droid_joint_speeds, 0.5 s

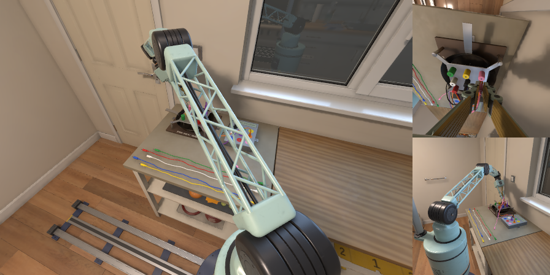R joints 7 68 43 -24 96 140, 938 -255 955, -47 -35 -81, 60 -80 0, 10. Torso joints 128. Base. Camera 49 166 1560, 60 -38 -71, -54 -84 0

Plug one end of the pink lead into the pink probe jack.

[0.00, 0.01, 0.01, 0.01, -0.01, 0.01, 1.00, 0.000, 0.000, 0.000, 0.000]
